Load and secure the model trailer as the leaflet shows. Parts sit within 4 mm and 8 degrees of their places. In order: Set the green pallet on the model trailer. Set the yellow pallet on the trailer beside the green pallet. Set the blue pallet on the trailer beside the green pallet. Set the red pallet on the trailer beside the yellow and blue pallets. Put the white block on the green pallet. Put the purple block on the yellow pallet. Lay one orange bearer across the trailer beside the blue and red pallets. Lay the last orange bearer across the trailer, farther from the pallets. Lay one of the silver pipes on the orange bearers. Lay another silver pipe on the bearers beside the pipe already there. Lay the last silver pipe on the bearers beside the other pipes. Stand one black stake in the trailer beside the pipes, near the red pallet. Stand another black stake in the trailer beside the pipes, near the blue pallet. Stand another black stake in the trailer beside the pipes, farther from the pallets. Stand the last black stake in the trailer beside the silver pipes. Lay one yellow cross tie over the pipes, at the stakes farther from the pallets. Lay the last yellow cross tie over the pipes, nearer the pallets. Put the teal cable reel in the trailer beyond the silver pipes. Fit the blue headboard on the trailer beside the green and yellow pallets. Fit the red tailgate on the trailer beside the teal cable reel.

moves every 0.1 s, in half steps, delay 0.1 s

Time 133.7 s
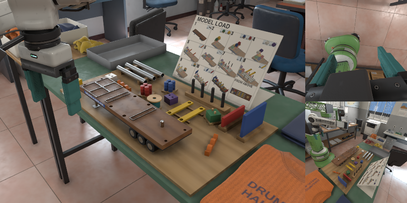C531 R447575380500600500585500447094e448530462

hold
R500494500
R500480500e500482500
R500464500e500464500
R500452500e500452500
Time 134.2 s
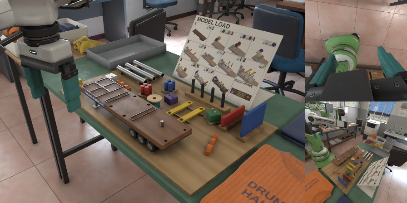C531 R447571381500600500585500447094e448526462

R500448500e500452500
R500450500e500452500
R498462499e500458500
R498478499e500474500
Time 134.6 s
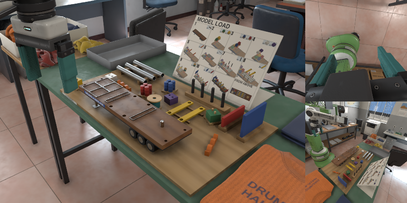C531 R447561381500600500585500447094e448516462

hold
hold
hold
hold
R500500500
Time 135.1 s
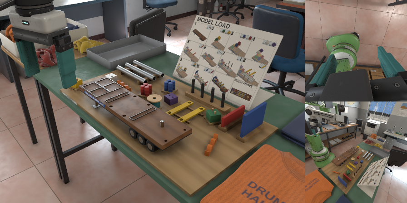C531 R447560380500600500585500447094e448515462

B503497500
B510489500
B518478500
B524470500
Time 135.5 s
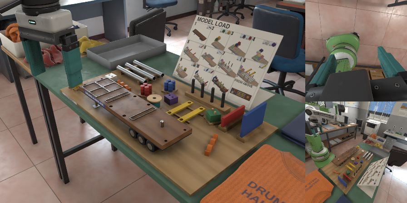C531 R453560382500600500585500447094e455515463

B529465500
B531463500
B530464500
B526469500
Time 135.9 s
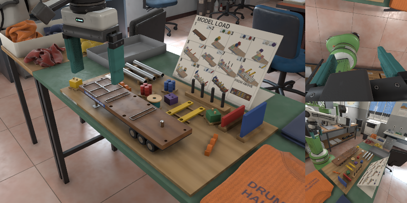C531 R474560384500600500585500447094e475515466

B519477500
B511487500
hold
hold
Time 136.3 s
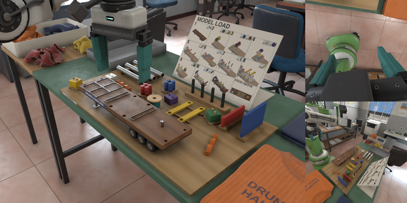C531 R482560385500600500585500447094e483515467

hold
hold
hold
hold
E502509
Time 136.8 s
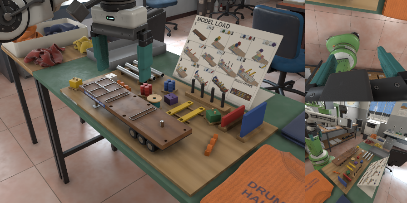C531 R482560385500600500585500447094e483515467

E505528
E509546
E509548
hold
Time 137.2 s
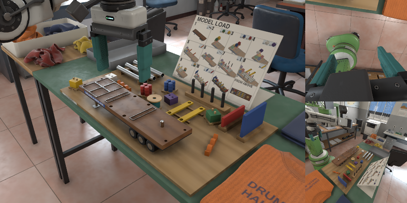C531 R482560385500600500585500447094e483515467

hold
hold
hold
hold
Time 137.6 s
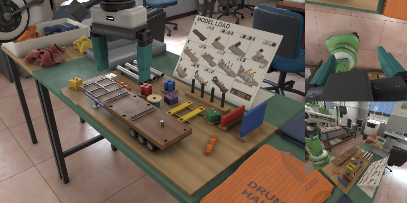C531 R482560385500600500585500447094e483515467

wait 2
R514514514500496500464e479486520
R528528533500490500500e462486536
R542544551500486500500
R553554562500482500500
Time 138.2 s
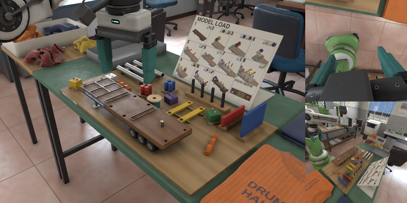C531 R486564390500600500587500451094e477515473

R559560569500480500500
R559560569501480498500
R561562569501480498500
R562562570500480500500e462534530
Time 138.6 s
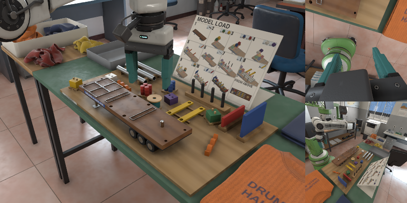C531 R498577404500600500593500464063e468526482

R560562571500478500500
R560562571501478498500
R561562569501480498500
R561562569501480498500
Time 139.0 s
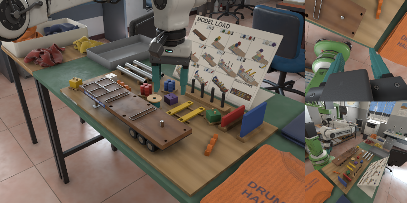C531 R511591420500600500598500479058e462534486

R562562570501480498500
R562562570500480500500
R561562569500480500500
R561562569501480498500
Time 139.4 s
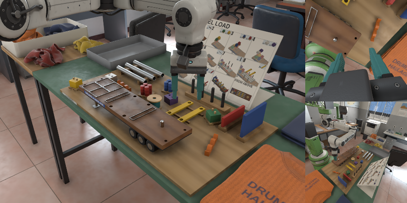C531 R524604435499600499600501494058e460543486

R561560568503478499500
R563560568501478498500
R561562568501480498500e520526482
R559560567501480498500
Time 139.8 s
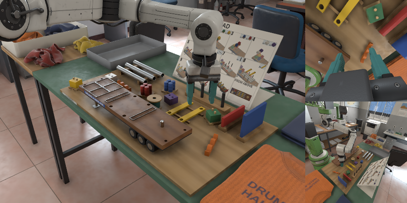C531 R537618450499600499600501509058e463550483

R554552558501482498500
R547544549501486498500
R535532536501490498500
R524522520501492498500
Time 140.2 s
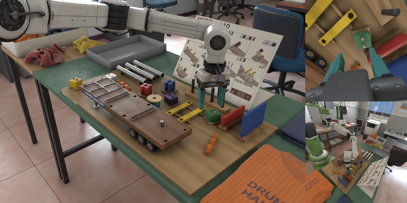C531 R547629462500600500598501521058e469555478

R513510510
R506502502
hold
hold
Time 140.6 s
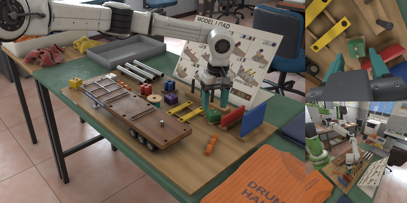C531 R550631464500600500597500524058e470556477

hold
hold
R503498499
hold
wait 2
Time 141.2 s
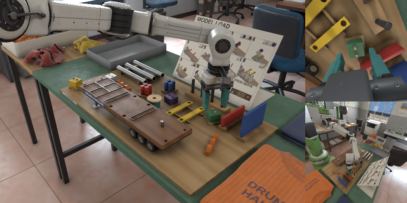C531 R550631464500600500597500524058e470556477

R500518500
R500538500
R500546500e507518488
R500540500
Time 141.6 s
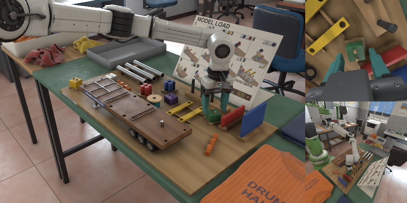C531 R550637465500600500597500524058e471559475

R500526500
hold
R500498500500498500500
R500498500500498500460
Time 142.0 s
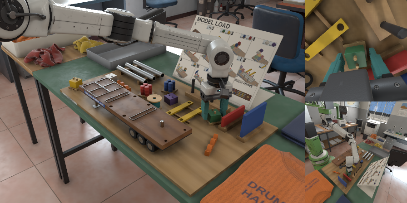C531 R550641465500600500597500524058e471560474

R500500500500500500460
R500500500500500500460
hold
hold
R500498500500500500460
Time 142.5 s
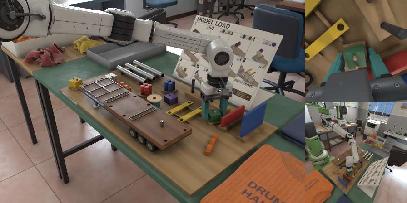C531 R550641465500600500597500524047e471560474

R500498500500500500460
R500498500500500500490
R501496498500500500490
R501482498500500500490
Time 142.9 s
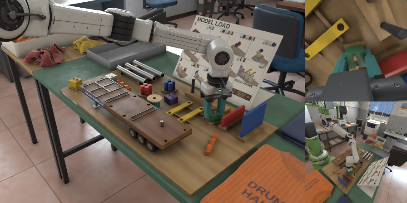C531 R550641465500600500597500524039e471560474

R496464500500502500500
R480448507500510500500
R460440514500518500500
R432446525500524500500e437468555
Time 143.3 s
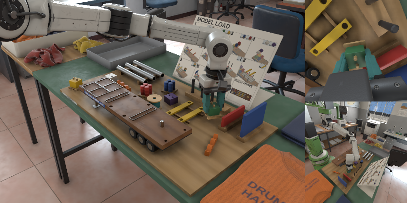C531 R546631466500600500598499518039e466556480

R412458532500526500500e416472559
R400470535499528502500e405480555
R398478535499528502500e402484547
R395486536499528502500e400486540
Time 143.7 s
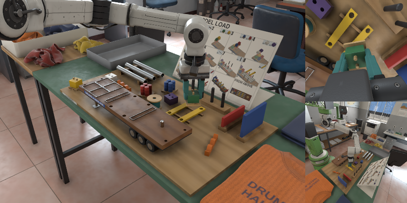C531 R526624473501600501600499498039e447551491

R395490536499528502500e399488533
R395492536499528502500e395488527
R395492536499528502500e395486520
R395494536499528502500e393486513
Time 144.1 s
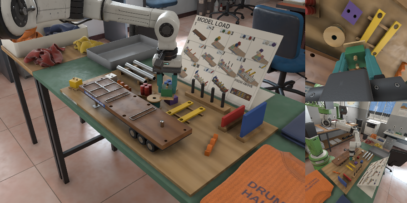C531 R504622481501600500597500477039e424548497

R395494536499528502500e392488506
R397494536500528500500e392484500
R397494536500528500500e393482494
R397494536499528502500e395478488
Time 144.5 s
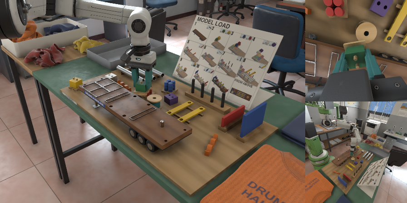C531 R482621488501600500590499457039e401545498

R395494536499528502500e395498477
R395494536500528500500e390512467
R397494536500528500500e399512462
R399494537500528500500e402516454
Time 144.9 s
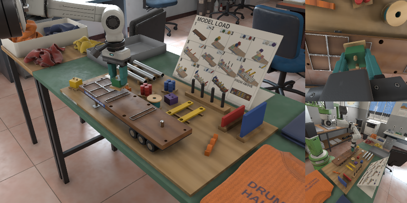C531 R460619496501600500580499440039e378545491

R400496533500526500500e412514452
R410500531502524501500e426498458
R427506527501520503500
R449512519499514502500
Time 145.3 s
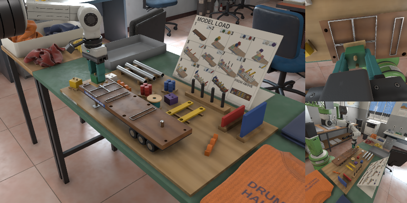C531 R441620503500600500568500426039e362546482

R470514512500510500500
R486508503
R496502500
hold
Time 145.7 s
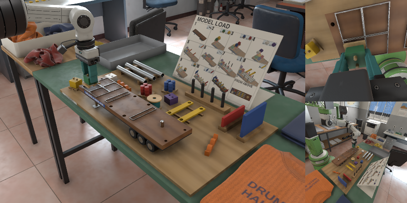C531 R437622504500600500564500423039e359547480

hold
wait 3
R500510500
R500518500
R500520500
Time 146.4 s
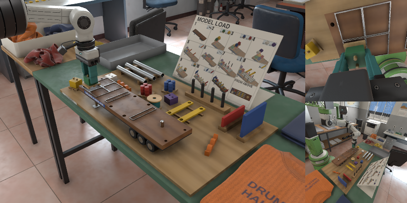C531 R437624504500600500564500423039e359548480

R500514500
R500508500
hold
hold
R500502500500500500511
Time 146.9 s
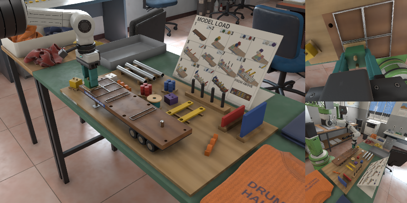C531 R437625504500600500564500423039e360549480

hold
hold
hold
hold
hold
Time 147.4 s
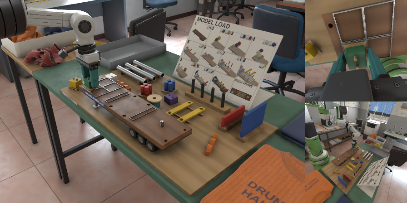C531 R437626504500600500564500423050e360549480

R500494500
R500484500
R500474500
R500466500
R496460505500498500500e491498494
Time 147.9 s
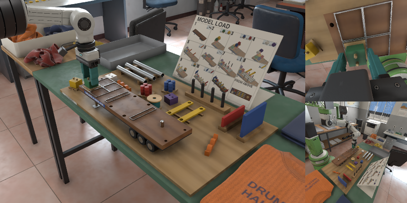C531 R437622504500600500564500423050e359547480

R488456513500494500500e488502491
R475466531500490500508e487496490
R458488552500486500500
R447510567500484500500
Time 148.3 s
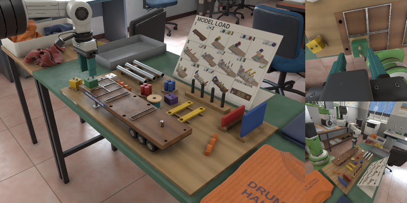C531 R433614509500600500568500427050e356547478

R443526572500482500500
R443536572500482500500
R445542568500482500500e501518496
R451544562500484500500e504516500
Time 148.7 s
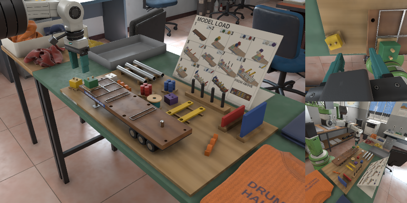C531 R421620524500600499577499437058e355550476

R461542549502486501500
R473538535502488501500
R486530520502492501500
R493522508
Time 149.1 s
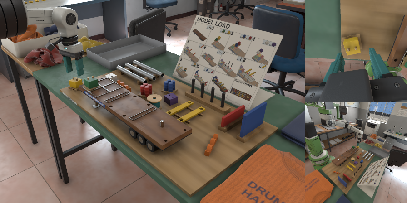C531 R413629534500600500583500445058e357555476

R497510501500498500500
hold
hold
hold
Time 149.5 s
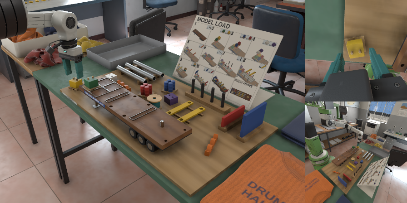C531 R413631534500600500584500446058e357555476

R499518502
R499536502
R502546501
R501542498
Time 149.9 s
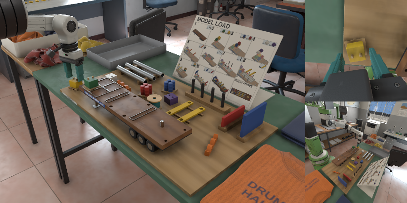C531 R413637535500600500584500446058e358559476

R501526498e504508500
hold
hold
R500500500500500500460
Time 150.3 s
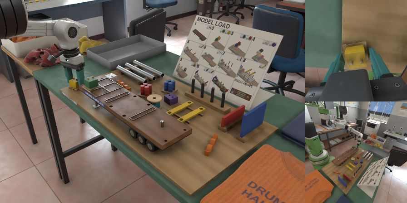C531 R413641534500600500584500446058e359560476

R500500500500500500460
R500500500500500500460
hold
R500498500500500500460
R501498498500500500460
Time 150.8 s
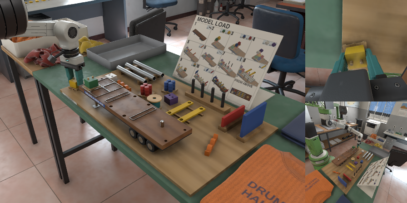C531 R413641534500600500584500446040e359560476

R500498500500500500490
R500500500500500500490
R500496500500500500490
R500482500
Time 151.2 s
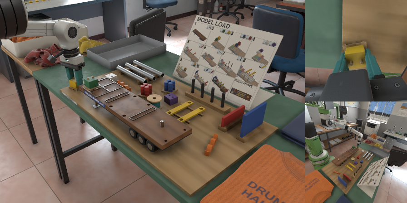C531 R413641534500600500584500446039e359560476

R500466500
R503464499500512500500
R504468500500524500500
R509470499500530500500
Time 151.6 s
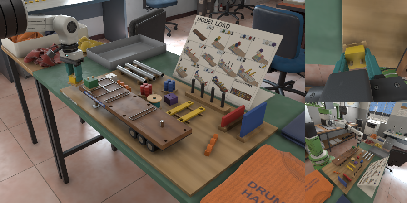C531 R413634534500600500579500439039e358557476

R513472499500532500500
R518472499500534500500e504478510
R522474498500536500500e506478511
R527476498500536500500e510482513
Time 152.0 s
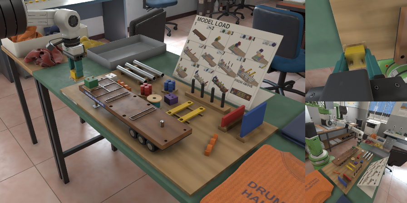C531 R417628534500600500561500421039e359553478

R529480497500538500500e514486514
R532480496500538500500e516488515
R533484494500538500500e514492512
R531486493500536500500e513488512
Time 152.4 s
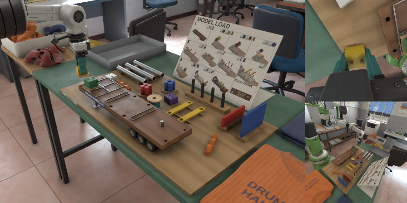C531 R423624533500600500537500407039e362550481

R532486491501536498500
R533486487500538500500
R532488485500538500500
R530490484500538500500
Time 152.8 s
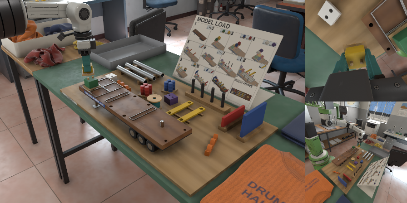C531 R430622531500600500510500400039e365548483

R529490481500538500500
R530492480500538500500
R528492479500536500500e512490509
R527492476500538500500e508486507
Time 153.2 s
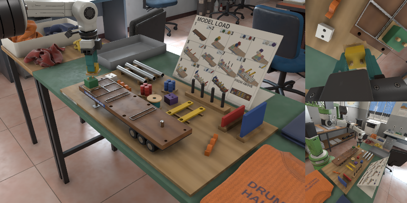C531 R436620527500600500482500402039e367547485

R525492475500538500500
R526496474500538500500
R526496474498536499500
R524498473498536499500
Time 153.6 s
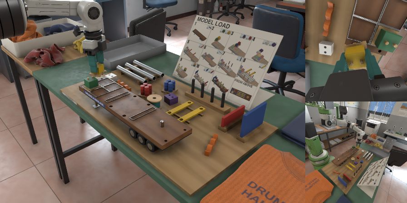C531 R442619521500600500455500411039e369546486

R524498473500538500500
R523500475501536498500
R520502478501532498500
R514506480500528500500e509494506
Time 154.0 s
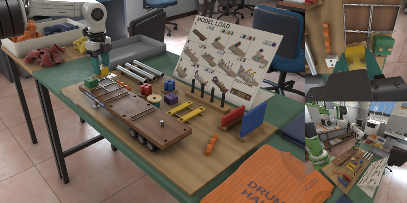C531 R447619516501600500434500425039e370546487

R512510486500524500500
R508510490500518500500
R504508495500512500500
R501504498
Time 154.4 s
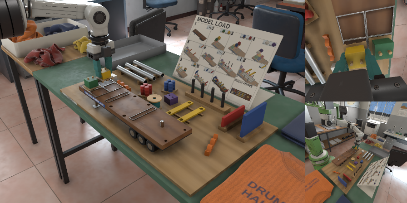C531 R448621514500600500424500435039e372546488

hold
hold
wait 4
R500508500
R500518500
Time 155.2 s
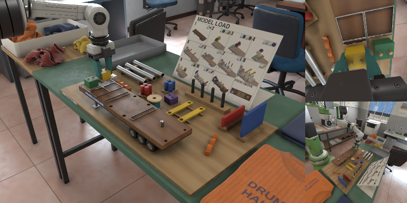C531 R448622514500600500423500436039e372546488

R500518500
R500514500
hold
hold
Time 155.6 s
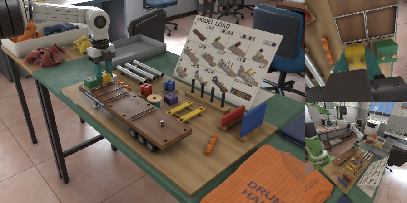C531 R448625514500600500423500436039e372548488

hold
R500500500500500500511
hold
hold
hold
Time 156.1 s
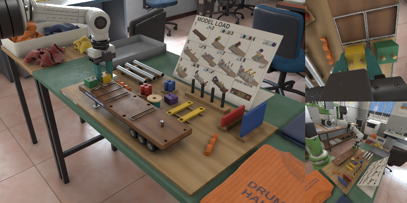C531 R448625514500600500423500436049e372548488

hold
hold
R501494498
R501486498
R500474500
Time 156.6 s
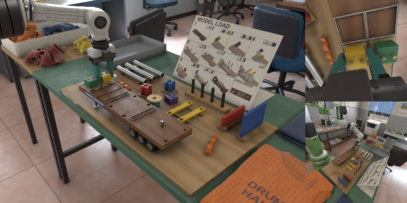C531 R448624514500600500423500436050e372548488

R500466500
R508458501
R525452503500496500500e515504506
R550460505500492500507e536506517
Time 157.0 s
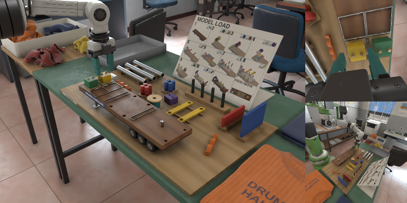C531 R451616514500600500424500435050e373546489

R577478507500490500500e568504529
R598494509500490500500e592506535
R604506509500488500500e598508530
R604516509500488500500e598508524
